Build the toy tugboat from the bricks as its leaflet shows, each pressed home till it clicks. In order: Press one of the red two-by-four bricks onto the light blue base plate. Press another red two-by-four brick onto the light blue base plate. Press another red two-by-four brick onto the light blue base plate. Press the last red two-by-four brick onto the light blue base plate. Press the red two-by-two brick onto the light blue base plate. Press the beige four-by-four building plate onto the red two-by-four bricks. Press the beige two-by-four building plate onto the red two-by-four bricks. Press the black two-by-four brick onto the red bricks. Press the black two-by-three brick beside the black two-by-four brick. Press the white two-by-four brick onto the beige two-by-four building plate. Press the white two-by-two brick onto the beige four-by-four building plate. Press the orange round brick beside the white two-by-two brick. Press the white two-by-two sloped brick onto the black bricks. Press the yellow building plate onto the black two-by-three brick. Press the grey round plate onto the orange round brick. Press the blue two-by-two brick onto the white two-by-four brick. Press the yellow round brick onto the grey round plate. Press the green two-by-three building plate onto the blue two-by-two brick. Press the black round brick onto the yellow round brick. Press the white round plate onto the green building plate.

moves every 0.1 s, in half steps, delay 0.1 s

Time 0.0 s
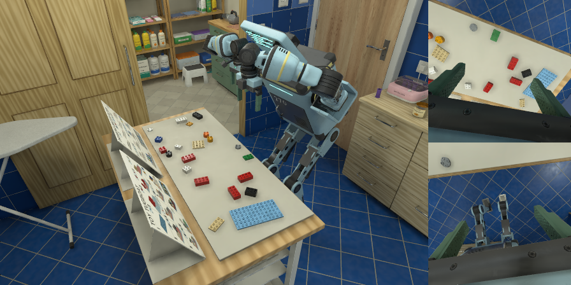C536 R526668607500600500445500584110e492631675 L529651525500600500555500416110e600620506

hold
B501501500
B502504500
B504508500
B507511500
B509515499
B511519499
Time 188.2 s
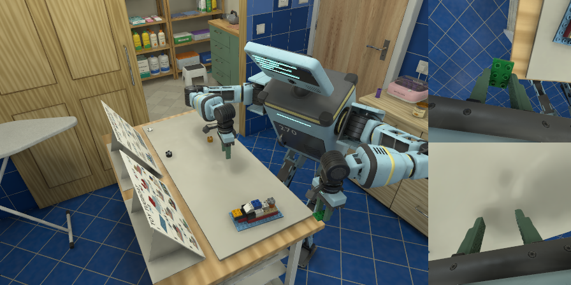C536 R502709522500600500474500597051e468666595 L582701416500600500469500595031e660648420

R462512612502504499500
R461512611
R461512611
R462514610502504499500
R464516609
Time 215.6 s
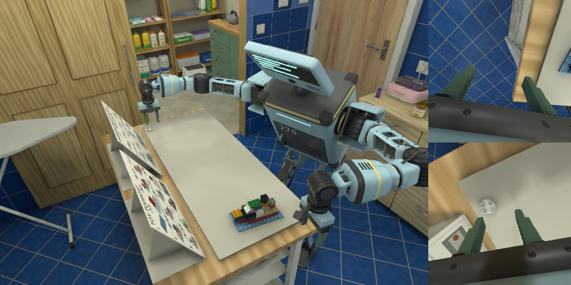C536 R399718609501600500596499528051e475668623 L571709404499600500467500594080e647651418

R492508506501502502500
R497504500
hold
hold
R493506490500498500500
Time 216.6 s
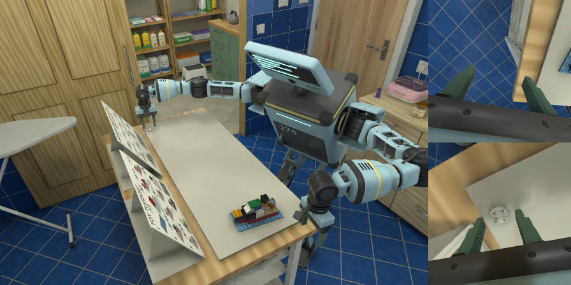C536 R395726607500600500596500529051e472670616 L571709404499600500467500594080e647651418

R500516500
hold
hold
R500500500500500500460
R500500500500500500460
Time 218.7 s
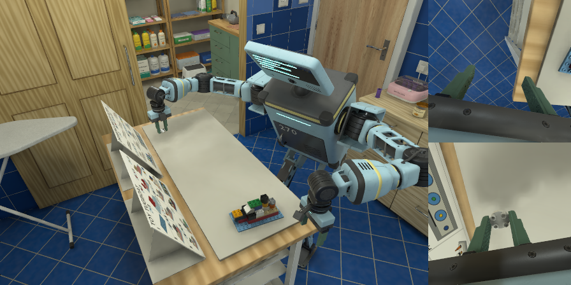C536 R425711571500600501580500560030e478667627 L571709404499600500467500594080e647651418

R575486408499474498500
R575486405499474498500 L500498500500500500500
R575488405500472500500 L500500500
R575488405500472500500
R575490405500474500500
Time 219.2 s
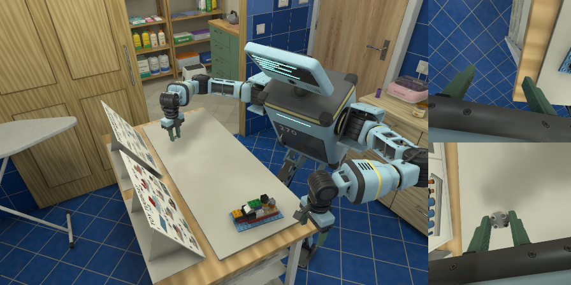C536 R443708549499600500565500576030e474666619 L571709404500600500467500594080e647651418

R575490408500474497500e479488432
R575492408500474497500
R574490407500474500500
R574494407500474500500
R575492405497474500500
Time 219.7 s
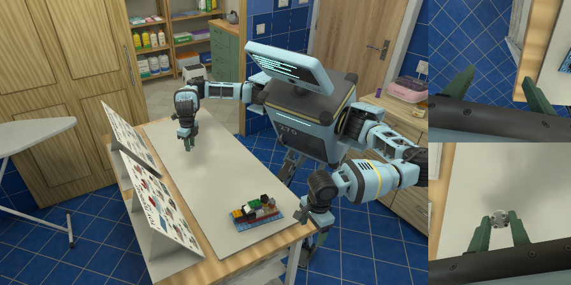C536 R466705521500600501541499591030e468664595 L571710404500600500467500594080e647651418

R574494407497474500500
R574494407500474500500e505488399
R575494405500474500500e512484396
R575494405500474500500
R574496407499474498500
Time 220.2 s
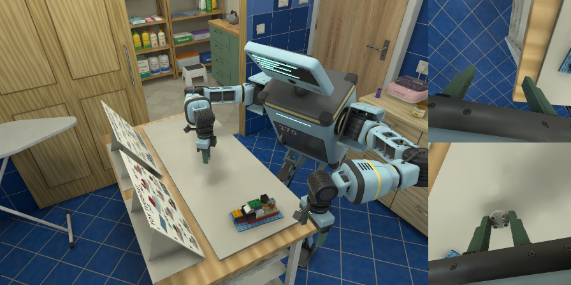C536 R487703495500600500518500598030e470662567 L571709404500600500467500594080e647650418

R574498407499472498500
R575496405498474501500
R575496405498474501500
R575498405500474500500
R575500405499474498500
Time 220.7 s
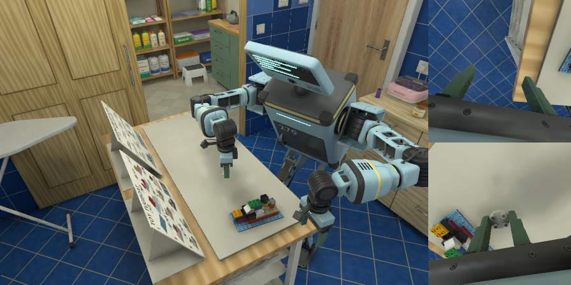C536 R508702470500600501493499600030e483661539 L571709404500600500467500594080e647651418

R574502407497474500500
R570502412498474501500
R562504422498478501500
R550506436497482500500
R532506458499488498500
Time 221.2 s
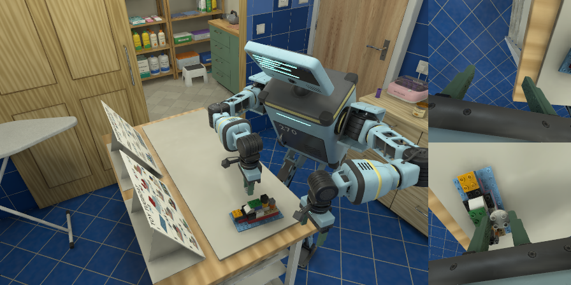C536 R527703447500600501470499596030e504659518 L571709404500600500467500594080e647651418

R517506476500494500500
R506504488
R502502496
hold
hold
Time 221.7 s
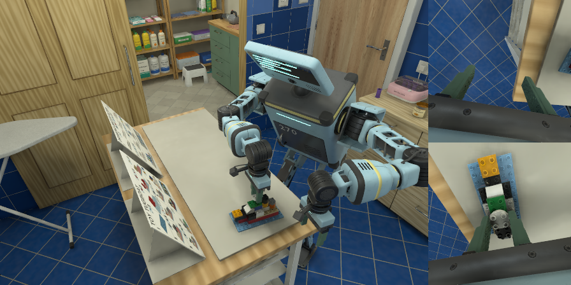C536 R531704442500600500466500594030e508660516 L571709404500600500467500594080e647651418

R500514500
R500526497499502498500
R500522497
R500510500
R504508499
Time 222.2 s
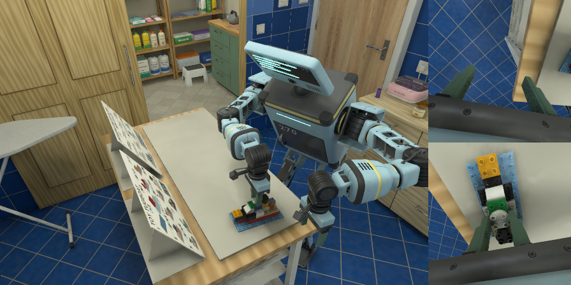C536 R531708442501600500467500594030e508662516 L571709404500600500467500594080e647651418

R506510498
R506508501
R503506505
R502506506502500499500
R500506507
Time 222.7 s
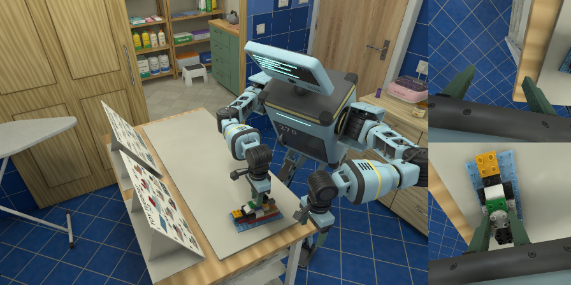C536 R531709442500600499467501594030e507662516 L571710404500600500467500594080e647651418

R501516504
R500526500
R500528500
R500530500
R501532502
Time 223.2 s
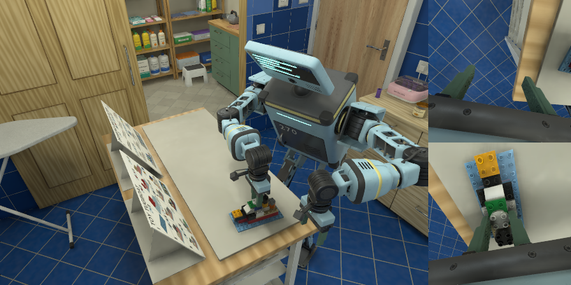C536 R531710442500600499467501594030e507663516 L571709405499600500467500594080e647651418

R501530502
R501518502
R501508502
R501506502
hold
hold
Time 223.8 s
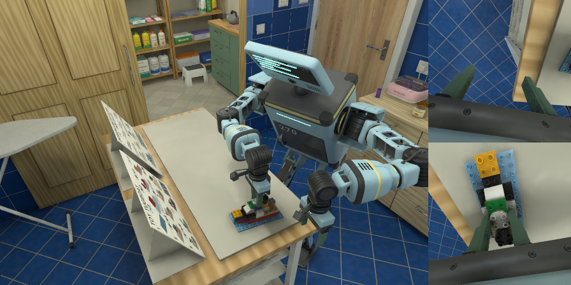C536 R531710442500600499467501594030e507663516 L571710404500600500467500594080e647651418

hold
R501502502
R500498500
R500496500
R501492502
hold
R500496500
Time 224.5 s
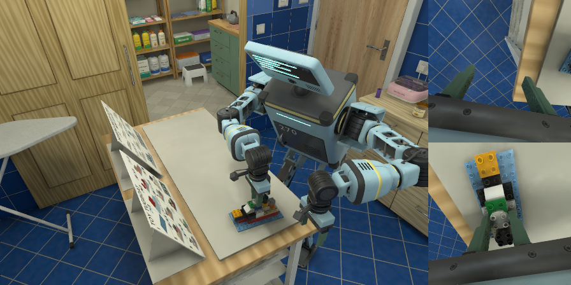C536 R531709442500600500467500594030e508662516 L571709404500600500467500594080e647651418

hold
hold
R500502500
R500504500
R500506500
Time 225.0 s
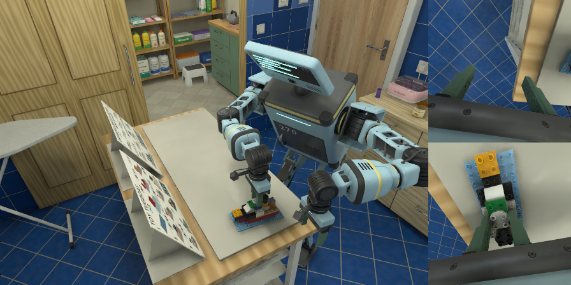C536 R531709442500600500467500594030e508662516 L571709404500600500467500594080e647651418

R500504500
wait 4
R502502499
hold
hold
R502502499500500500514
hold
R500502500
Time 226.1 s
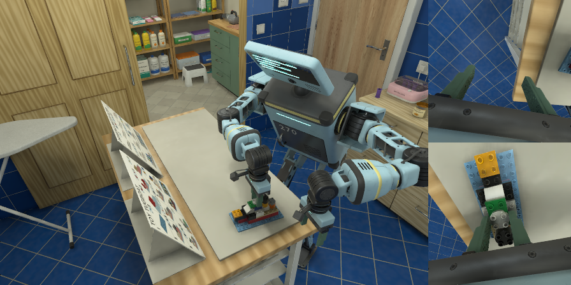C536 R531710442500600500467500594044e508663515 L571709404500600500467500594080e647651418

hold
R498494501
R500484500
R503466500
R506446505
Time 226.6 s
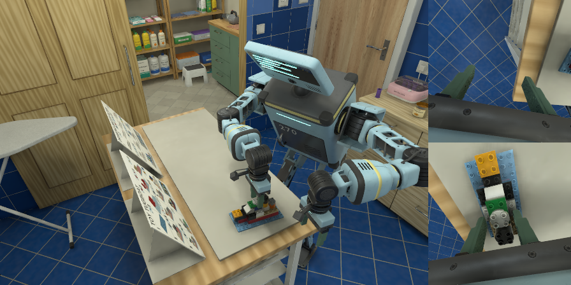C536 R531708442500600500467500594044e508662516 L571709404500600500467500594080e647651418

R512426514
R523410526
R533414533e496444515
R538434540e493446517
R534458535501500502540e494460516
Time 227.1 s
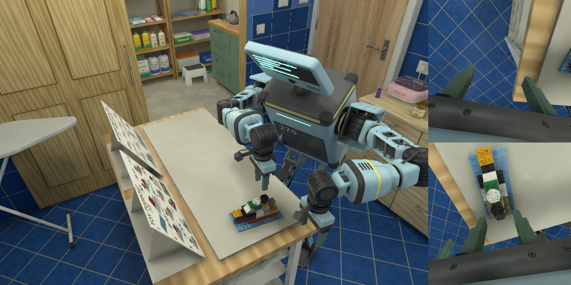C536 R537687448500600500467500594044e507648519 L571710404500600500467500594080e647651418

R523476526500500500540
R513490515500500500540
R506498505502500499527
hold
R499500498500500500500
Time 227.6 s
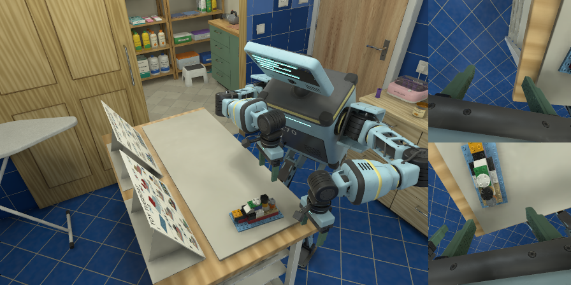C536 R542682453500600500467500595090e507645520 L571709404500600500467500594080e647651418

hold
R500500500
hold
hold
hold
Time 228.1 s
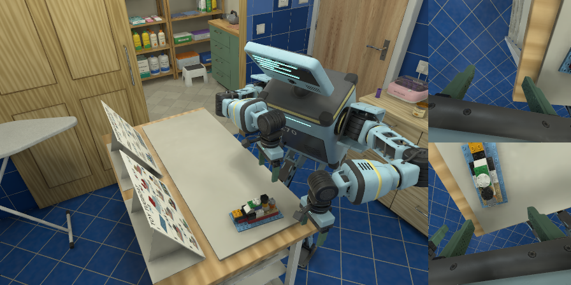C536 R542682452500600500467500595090e506645520 L571709404500600500467500594080e647651418

hold
hold
hold
hold
hold
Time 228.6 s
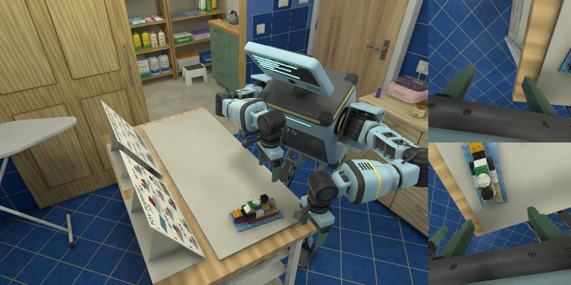C536 R542682452500600500467500594090e506645520 L571709404500600500467500594080e647651418

done
